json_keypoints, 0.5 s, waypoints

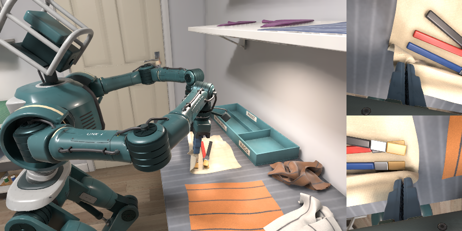R 484 -118 83, -13 1 -99, 0 -100 -1, 2. L 510 67 87, -7 0 -100, 1 -100 0, 2. Base. Camera 345 -774 498, 9 92 -39, 99 -13 -7
{"right": {"points": [499.5, -119.1, 202.1, 483.7, -106.9, 83.3, 483.8, -128.8, 83.1]}, "left": {"points": [519.2, 67.8, 206.9, 510.4, 56.5, 87.2, 510.2, 78.4, 87.2]}, "base": [0.0, 0.0, 0.000]}

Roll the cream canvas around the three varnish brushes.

{"right": {"points": [431.3, -120.4, 199.3, 438.8, -108.3, 79.8, 438.9, -128.3, 79.4]}, "left": {"points": [452.5, 70.6, 205.4, 461.4, 60.0, 85.8, 461.3, 80.0, 85.7]}, "base": [-0.1, 0.1, 0.000]}
